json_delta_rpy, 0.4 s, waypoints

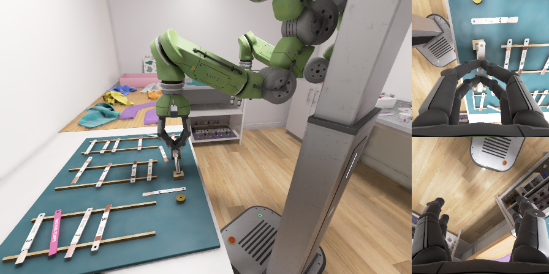R 332 -71 136, 0 0 -100, -28 96 0, 126, tips 18 -74 147, 18 74 147, -18 74 147, -18 -74 147. L 188 408 108, 0 1 -100, 52 85 1, 0, tips 18 6 146, 18 -6 146, -18 -6 147, -18 8 147. Base. Camera -244 660 370, 68 -59 -44, -65 -76 2

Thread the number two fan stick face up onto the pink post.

{"right": {"position": {"x": 0.1, "y": 0.1, "z": 0.0}}, "left": {"position": {"x": 11.5, "y": -11.0, "z": -9.0}, "rotation": {"roll": -0.6, "pitch": -0.2, "yaw": 4.3}, "thumb": {"thumb_x": 0.0, "thumb_y": -12.5, "thumb_z": -6.5}, "index": {"index_x": 0.0, "index_y": 17.0, "index_z": -9.3}, "middle": {"middle_x": 0.0, "middle_y": 17.9, "middle_z": -9.8}, "ring": {"ring_x": 0.0, "ring_y": -17.9, "ring_z": -9.8}}, "base": {"forward": 0.1, "left": 0.0, "turn_left": 0.0}}
